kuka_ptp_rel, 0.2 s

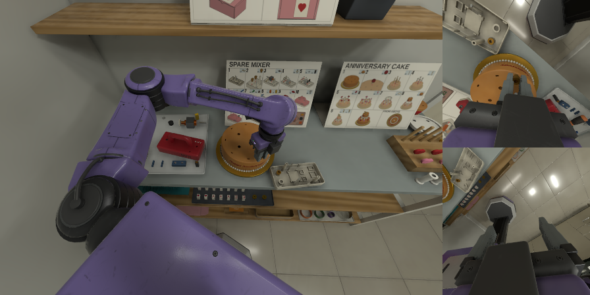R joints 163 73 57 118 8 -152 109, 342 -319 375, 0 0 -100, 0 -100 0, 94. L joints 99 34 83 109 -51 -104 -17, 444 72 138, -1 0 -100, -84 55 1, 16. Torso joints 779. Base. Head 31 55. Camera 112 37 624, 49 29 -82, 52 -86 0

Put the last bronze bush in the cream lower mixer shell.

R: PTP_REL {A1 -0.08, A2 -0.03, A3 0.05, A4 0.00, A5 -0.07, A6 0.07, A7 -0.05}
L: PTP_REL {A1 -1.25, A2 -9.03, A3 0.93, A4 -7.67, A5 0.24, A6 -0.40, A7 -3.55}
L: GRIP(0.2)
